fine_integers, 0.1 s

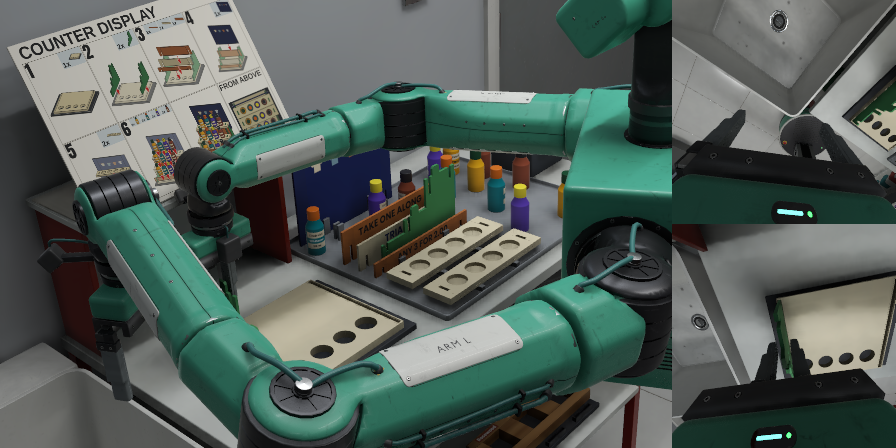R 689 4 134, 0 0 -100, -43 -90 0, 20. L 617 345 259, 0 0 -100, 0 -100 0, 110. Base. Camera 35 1181 939, 32 -83 -46, -94 -32 -8
68901,419,13383,-30625,6994,24,1954,61728,34451,25877,-31413,-1,35,11000,0,0,0

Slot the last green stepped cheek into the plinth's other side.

68885,265,17082,-30633,6997,34,1954,61706,34436,25893,-31406,-1,30,11000,4,0,-2
